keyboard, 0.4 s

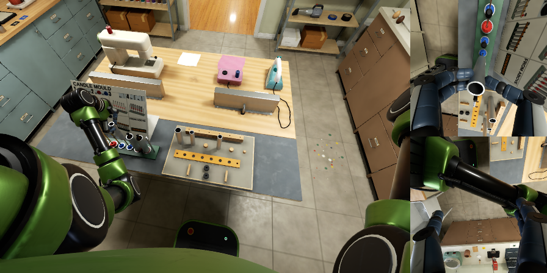R 373 182 66, 0 100 0, 18 0 98, 126, tips 0 -75 146, 12 74 147, -12 74 147. L -427 682 462, -1 100 -9, 14 9 99, 16, tips 0 17 129, 12 -16 131, -12 -17 131. Base. Head 10 59. Camera 1769, 0 86 52, 100 0 0

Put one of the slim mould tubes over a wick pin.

L> f60 x15
